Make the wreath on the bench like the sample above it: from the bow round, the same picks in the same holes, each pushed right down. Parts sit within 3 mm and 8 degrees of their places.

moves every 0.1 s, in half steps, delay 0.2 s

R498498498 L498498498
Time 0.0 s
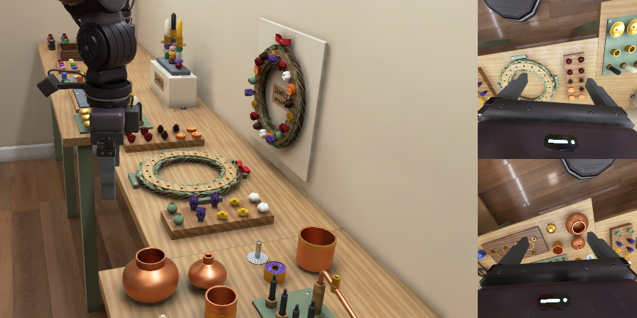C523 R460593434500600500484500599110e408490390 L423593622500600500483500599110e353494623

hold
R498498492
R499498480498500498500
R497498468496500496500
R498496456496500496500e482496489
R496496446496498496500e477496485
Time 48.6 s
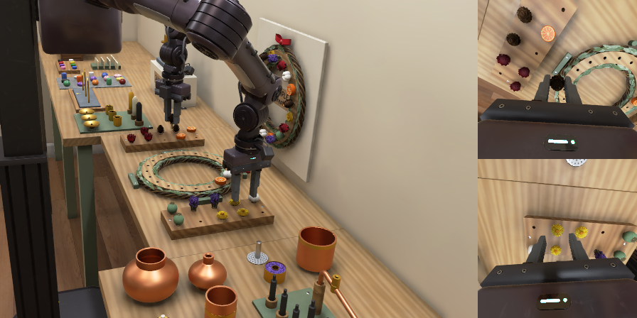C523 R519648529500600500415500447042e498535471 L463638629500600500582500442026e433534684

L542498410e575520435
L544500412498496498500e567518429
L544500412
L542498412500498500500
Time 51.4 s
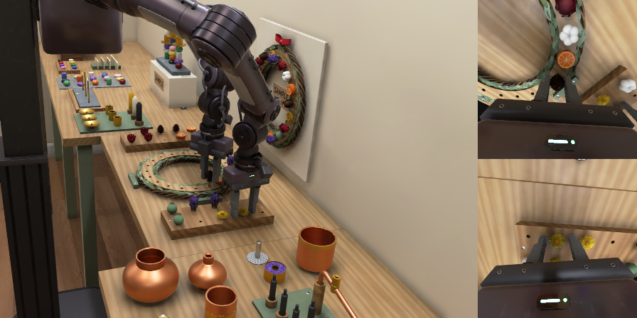C523 R518659528500600500415500447042e499540476 L495655567500600500583500444026e466550625

R498498500500500500466 L498512502500538500500
L498516502498538500500e496512496
L496518502498538500500e492520498
L496522502500536500500e490524496
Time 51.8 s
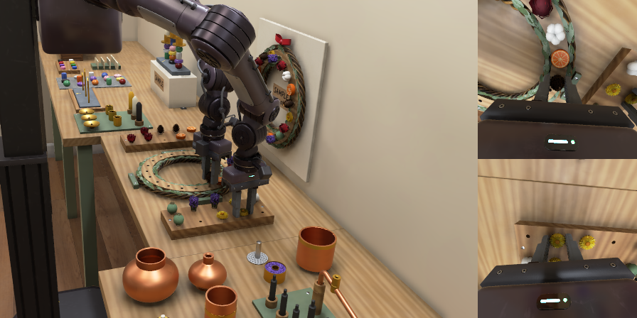C523 R518659529500600500415500447030e499540476 L496656567500600500563500422026e466550623

L496522502500522500500e492522492
L496522502
L496520502
L496516502
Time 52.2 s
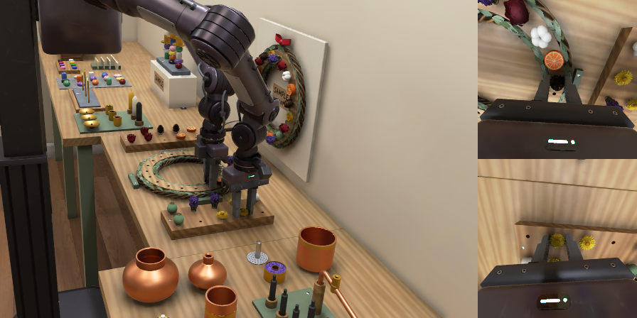C523 R518659528500600500415500447030e499540476 L496659567500600500545500411026e465553623

L496516502
hold
hold
hold
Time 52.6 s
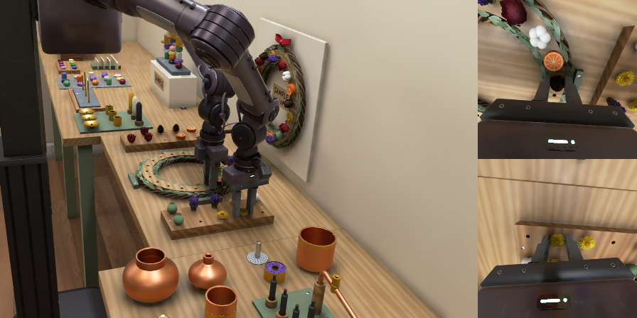C523 R518659529500600500415500447030e499540476 L496660567500600500545500411026e465553623

hold
L496508502500500500512
L496502502
hold
L496500502
hold
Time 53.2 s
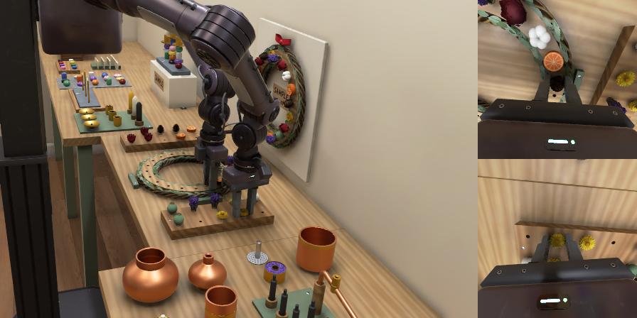C523 R519659528500600500415500447030e499540476 L496660567500600500545500411038e465553623

L498496502
hold
R498496502 L498494500
R498482502 L498476500
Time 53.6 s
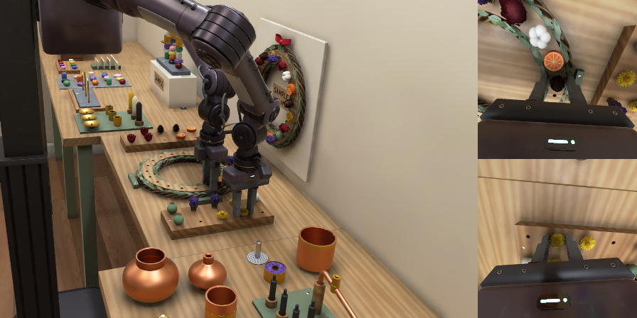C523 R518659528500600500415500447030e499540475 L495660567500600500545500411038e465553623

R498464502500498500500 L498454502500498498500
R496438502500490500500 L494426506500490500500
R492422506500482500500 L487410513500480500500
R473434529500476500500 L470426539500472500500
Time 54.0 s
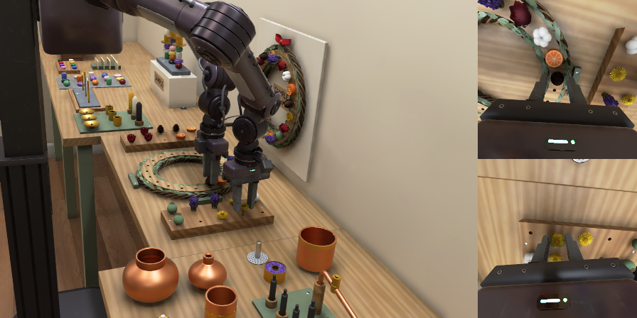C523 R518651529500600500417500444030e498536472 L495650567500600500548500412038e466548627

R450454552498472500500e519488523 L453454564500468500500e492468578
R437476567498470500500e528498541 L440480581500468500500e484472585
R435492571500470500500 L434496589500468502500e470490589
R433500571500470500500 L432500589500466502500
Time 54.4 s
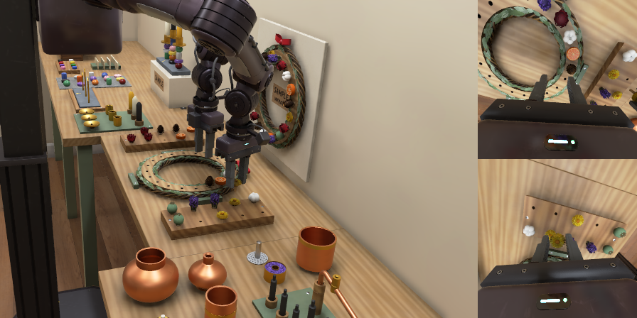C523 R509640538500600500431500428030e501533476 L487638579501600500567499426038e464542644

R433500569500470500500 L434500587500466500500
R431502569500470502500 L434500587500468500500
R435508567500470500500 L434500587500468502500
R447524556500470500500 L434500587500468502500
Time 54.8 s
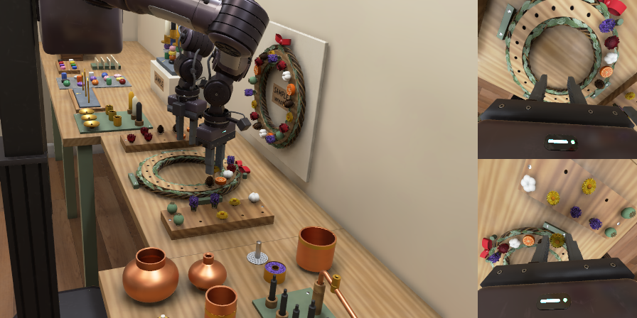C523 R495641554500600500449500414030e507538490 L472638599501600500584499445038e452542665

R462536538500470500500 L434500587500468500500
R481534519502474500500e502514534 L434500587502468500500e411480570
R494526506502482500500 L436502585502468500500e397484565
R498514498500490500500 L436504585500466500500
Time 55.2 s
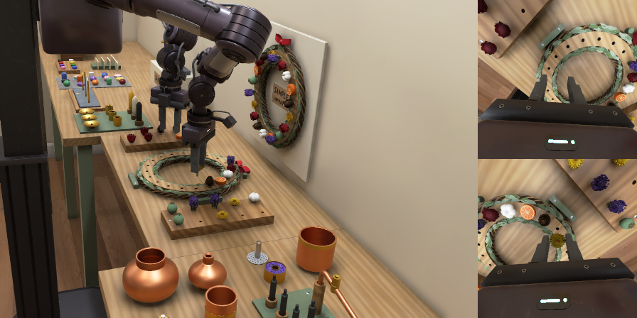C523 R486647563500600500470500405030e509543502 L458639619500600500595500468038e433540682

L436510583500466502500
L442522575500468500500
L453532562500468500500
L472534539502474500500
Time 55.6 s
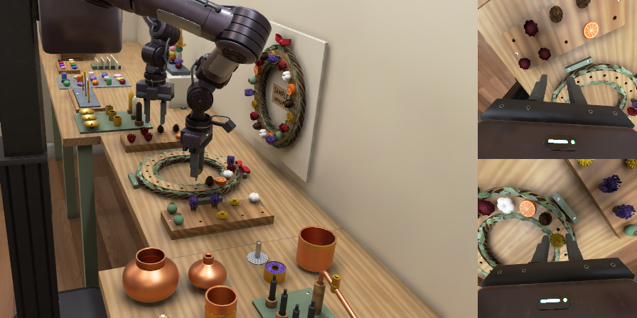C523 R486649563500600500474500403030e509543503 L444641637500600499600500493038e407536692

L487530517502480500500
L496516504500488500500
hold
hold
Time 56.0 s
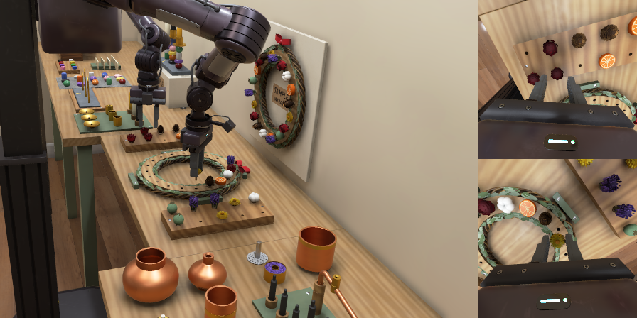C523 R486649563500600500474500403030e509543503 L440648643500600500600500509038e401537693

hold
hold
hold
R500500496 L500498496
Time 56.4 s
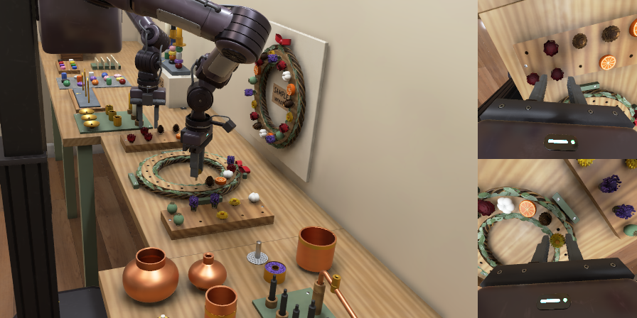C523 R486649563500600500474500403030e509543503 L440648643500600500600500509038e401537693

hold
hold
hold
R498510496 L498518498
R498520494 L498536498
